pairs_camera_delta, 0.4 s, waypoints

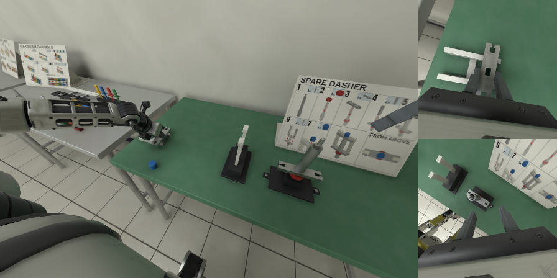R 361 -37 277, -14 47 87, 91 -28 30, 51. L -224 -13 636, 14 31 94, 96 20 -21, 32. Base. Head 24 43. Camera 456, 0 -73 -68

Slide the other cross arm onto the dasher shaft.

R: position x=+0 y=+0 z=+0 rotation rx=-0.1 ry=+0.0 rz=+0.0 | L: position x=+12 y=-27 z=-33 rotation rx=+0.2 ry=+1.8 rz=+1.7 grip=-10 | base forward=+0 left=+0 turn_left=+0.0 | head pan=-0.2 tilt=+0.0
